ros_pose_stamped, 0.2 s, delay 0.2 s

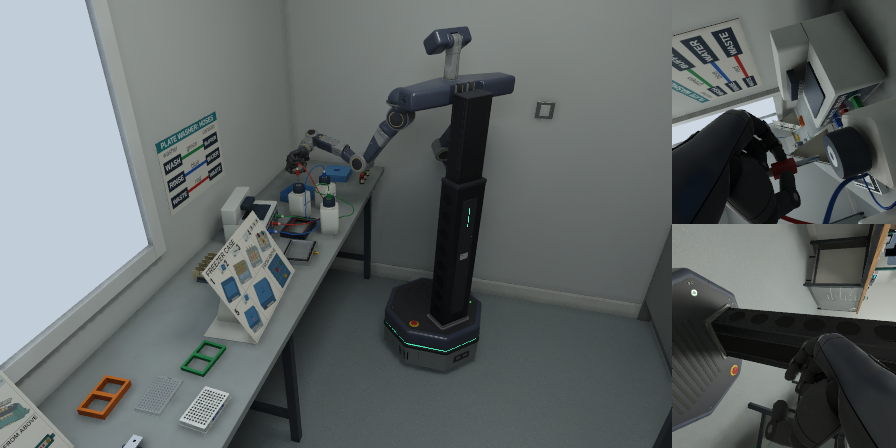R 150 -173 628, 0 71 -71, -100 -6 -6, 13, tips 17 27 106, 17 67 108, 6 43 74, -10 41 66, -22 39 60. L 340 599 1024, -88 19 -44, -20 -98 -4, 4, tips 18 -33 107, 18 -58 109, 6 -45 63, -11 -43 56, -22 -42 51. Base. Camera -1568 1347 1906, 78 -38 -49, -45 -89 -2
right_pose: {position: {x: 0.1498, y: -0.1725, z: 0.6282}, orientation: {x: -0.681, y: 0.624, z: 0.259, w: 0.283}}
right_gripper: {position: 0.0134}
right_thumb: {thumb_x: 0.0172, thumb_y: 0.0270, thumb_z: 0.1061}
right_index: {index_x: 0.0172, index_y: 0.0674, index_z: 0.1077}
right_middle: {middle_x: 0.0060, middle_y: 0.0434, middle_z: 0.0743}
right_ring: {ring_x: -0.0099, ring_y: 0.0406, ring_z: 0.0656}
right_little: {little_x: -0.0215, little_y: 0.0393, little_z: 0.0595}
left_pose: {position: {x: 0.3402, y: 0.5991, z: 1.0237}, orientation: {x: -0.844, y: 0.073, z: 0.526, w: 0.070}}
left_gripper: {position: 0.0040}
left_thumb: {thumb_x: 0.0184, thumb_y: -0.0327, thumb_z: 0.1069}
left_index: {index_x: 0.0184, index_y: -0.0584, index_z: 0.1087}
left_middle: {middle_x: 0.0065, middle_y: -0.0451, middle_z: 0.0631}
left_ring: {ring_x: -0.0105, ring_y: -0.0432, ring_z: 0.0559}
left_little: {little_x: -0.0220, little_y: -0.0417, little_z: 0.0506}
base: {forward: 0.0000, left: 0.0000, turn_left: 0.000}

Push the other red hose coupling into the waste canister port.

right_pose: {position: {x: 0.1499, y: -0.1724, z: 0.6281}, orientation: {x: -0.681, y: 0.624, z: 0.259, w: 0.283}}
right_gripper: {position: 0.0133}
right_thumb: {thumb_x: 0.0172, thumb_y: 0.0270, thumb_z: 0.1060}
right_index: {index_x: 0.0170, index_y: 0.0677, index_z: 0.1081}
right_middle: {middle_x: 0.0057, middle_y: 0.0437, middle_z: 0.0747}
right_ring: {ring_x: -0.0099, ring_y: 0.0406, ring_z: 0.0657}
right_little: {little_x: -0.0209, little_y: 0.0397, little_z: 0.0587}
left_pose: {position: {x: 0.3288, y: 0.6026, z: 1.0209}, orientation: {x: -0.868, y: 0.086, z: 0.483, w: 0.072}}
left_gripper: {position: 0.0000}
left_thumb: {thumb_x: 0.0188, thumb_y: -0.0413, thumb_z: 0.1027}
left_index: {index_x: 0.0201, index_y: -0.0492, index_z: 0.1037}
left_middle: {middle_x: 0.0065, middle_y: -0.0450, middle_z: 0.0632}
left_ring: {ring_x: -0.0107, ring_y: -0.0433, ring_z: 0.0556}
left_little: {little_x: -0.0222, little_y: -0.0417, little_z: 0.0511}
